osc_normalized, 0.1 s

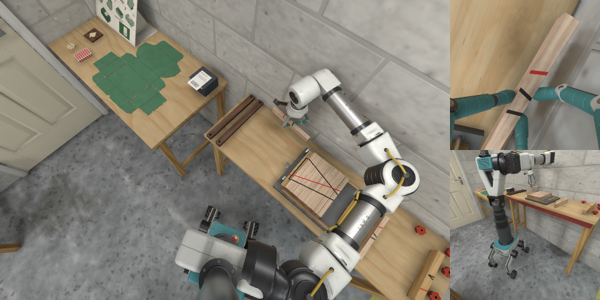R 662 -116 925, 21 -11 -97, 85 -47 24, 25, tips 0 -19 201, 18 6 199, -18 6 198. Base. Head 20 69. Camera 110 13 1785, 34 13 -93, 34 -94 0

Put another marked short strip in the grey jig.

[-0.078, -0.081, 0.044, 0.046, 0.001, -0.091, 0.88, 0.000, 0.000, 0.000, 0.000, 0.000, 0.000, 0.000, 0.000, 0.000, 0.000, 0.000, 0.000, 0.000, 0.000]
